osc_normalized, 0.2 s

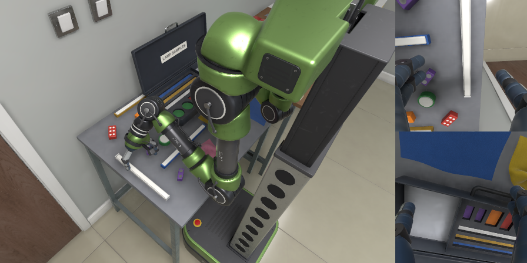R 363 -369 951, 0 0 -100, -34 94 0, 126, tips 0 -75 146, 12 74 147, -12 74 147. L 344 292 931, 0 0 -100, 16 99 0, 98, tips 0 58 146, 12 -57 147, -12 -57 147. Base. Camera -124 614 1761, 36 -52 -77, -78 -62 5

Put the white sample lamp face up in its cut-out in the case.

[0.000, 0.000, 0.000, 0.000, 0.000, 0.000, -1.00, 0.000, 0.000, 0.000, 0.000, 0.000, 0.000, 0.000, 0.000, 0.000, 0.000, 0.005, -0.048, 0.000, 0.002, 0.020, -0.25, 0.000, -0.038, 0.000, 0.000, 0.038, 0.000, 0.000, 0.038, 0.000, 0.000, 0.000, 0.000]
